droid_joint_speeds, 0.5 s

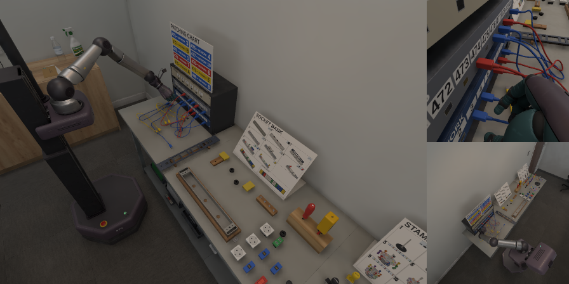R joints -36 75 -24 68 138 -38 -14, 706 102 884, 57 2 -82, 2 -100 -1, 16, tips 14 26 124, 15 69 125, 7 44 69, -10 41 62, -21 40 56. Torso joints 801. Base. Camera 134 -1226 1842, 41 58 -70, 83 -55 2

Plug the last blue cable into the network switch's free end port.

[-0.39, 0.16, -0.23, 0.26, -0.23, 0.39, 0.46, 0.84, 0.002, 0.002, 0.001, 0.000, 0.000, 0.000, -0.002, 0.000, 0.004, 0.000, 0.000, 0.005, -0.001, 0.000, 0.003, 0.000, -0.001, 0.000, -0.001]
